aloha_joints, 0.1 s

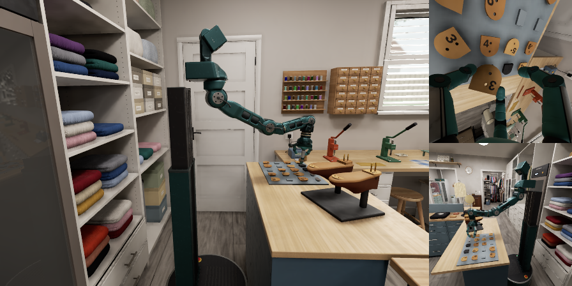R joints -15 55 48 -5 -111 -59, 625 207 1043, 10 52 -85, 30 80 53, 64, tips 0 -57 152, 39 23 153, -16 9 153. Torso joints 786. Base. Camera 141 -1209 1433, -6 98 -21, 100 6 -2
[-0.258, 0.952, 0.846, -0.087, -1.935, -1.031, 0.43, 0.000, -0.057, 0.152, 0.039, 0.023, 0.153, -0.016, 0.009, 0.153, 0.786, 0.000, 0.000, 0.000]

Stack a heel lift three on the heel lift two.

[-0.212, 0.958, 0.864, 0.103, -1.937, -0.752, 0.33, 0.000, -0.044, 0.151, 0.040, 0.023, 0.153, -0.006, 0.004, 0.148, 0.786, 0.000, 0.000, 0.000]
